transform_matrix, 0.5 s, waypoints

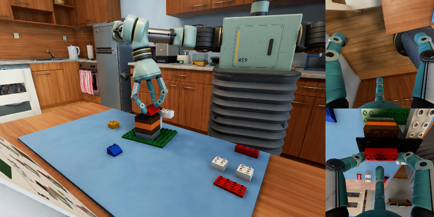R 426 -310 878, 3 26 -97, -82 56 13, 42, tips 0 -39 147, 36 24 147, -5 3 136. L 496 300 1010, 0 0 -100, 0 -100 0, 142, tips 0 82 147, 71 -41 147, -71 -41 147. Base. Camera 945 -98 1050, -90 -32 -31, -34 94 0
right matrix: -0.578 -0.815 0.026 0.426 -0.784 0.565 0.256 -0.310 -0.224 0.128 -0.966 0.878; gripper: 0.042; thumb: 0.000 -0.039 0.147; index: 0.036 0.024 0.147; middle: -0.005 0.003 0.136
left matrix: 1.000 0.000 -0.002 0.496 0.000 -1.000 0.000 0.300 -0.002 0.000 -1.000 1.010; gripper: 0.142; thumb: 0.000 0.082 0.147; index: 0.071 -0.041 0.147; middle: -0.071 -0.041 0.147
base: 0.000 0.000 0.000

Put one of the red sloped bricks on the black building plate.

right matrix: -0.583 -0.812 0.026 0.426 -0.781 0.568 0.260 -0.311 -0.226 0.131 -0.965 0.875; gripper: 0.027; thumb: -0.001 -0.011 0.137; index: 0.012 -0.010 0.132; middle: -0.004 0.003 0.136
left matrix: 1.000 0.000 -0.001 0.496 0.000 -1.000 0.000 0.301 -0.001 0.000 -1.000 1.010
base: 0.000 0.000 0.001
